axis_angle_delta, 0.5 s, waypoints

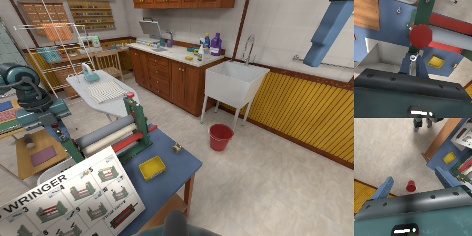R 324 -261 572, 0 0 -100, 0 100 0, 110. L 453 391 285, 0 0 -100, 70 -72 0, 16. Base. Camera 115 -1 626, 79 -1 -62, -1 -100 0

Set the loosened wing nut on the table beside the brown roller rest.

right position: 0.0 0.0 0.0
left position: -0.6 1.5 1.2; rotation: -0.01 -0.01 -1.00 5.3; gripper: 1.0
base: 0.0 0.0 0.0
